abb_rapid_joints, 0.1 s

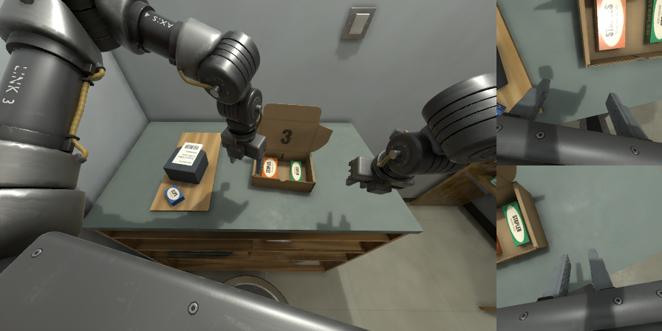R joints 123 30 -113 138 -71 -6 15, 461 -212 146, 37 0 -93, 0 -100 0, 27. L joints 122 16 -110 121 -65 15 -1, 449 109 149, 9 -2 -100, -25 -97 0, 81. Torso joints 719. Base. Head 14 49. Camera 126 19 531, 63 16 -76, 25 -97 0
T_ROB_R: MoveAbsJ [123.0,30.5,-113.4,137.8,-71.0,-6.4,14.6], vmax, fine, tool0;
T_ROB_R: g_MoveTo 26.5;
T_ROB_L: MoveAbsJ [121.5,16.5,-110.3,120.9,-65.2,15.2,-0.8], vmax, fine, tool0;
T_ROB_L: g_MoveTo 80.7;
Set_torso [718.9];
Set_base [0.0,0.0,0.0];
Set_head [14.2,49.2];

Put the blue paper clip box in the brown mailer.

T_ROB_R: MoveAbsJ [122.9,30.4,-113.5,137.8,-71.1,-6.5,14.5], vmax, fine, tool0;
T_ROB_L: MoveAbsJ [123.8,24.3,-111.8,127.5,-65.9,20.2,-9.3], vmax, fine, tool0;
Set_base [-0.1,0.0,0.0];
Set_head [14.1,49.2];
